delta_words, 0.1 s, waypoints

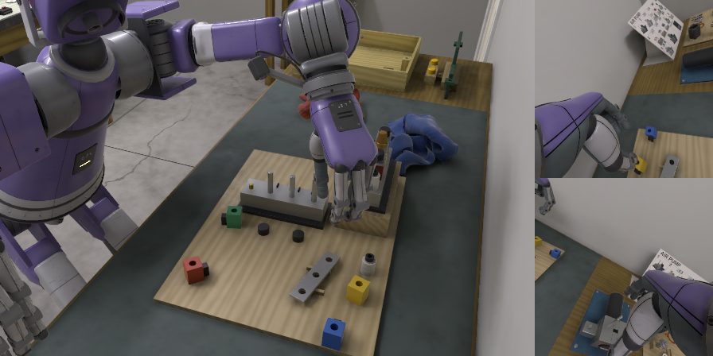R -252 355 296, 0 100 0, 84 0 -55, 96, tips 15 -12 123, 21 106 124, 4 106 125, -13 107 122. L 88 404 510, 0 100 1, -37 0 93, 38, tips 15 -20 124, 24 -72 125, 6 -73 125, -10 -40 66. Base. Camera 603, 0 58 81, 100 0 0

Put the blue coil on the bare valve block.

R right 0 L right 2 down 34 near 26 cw 14 open 1t500500501i500500500m501500500r500499500 B500500500
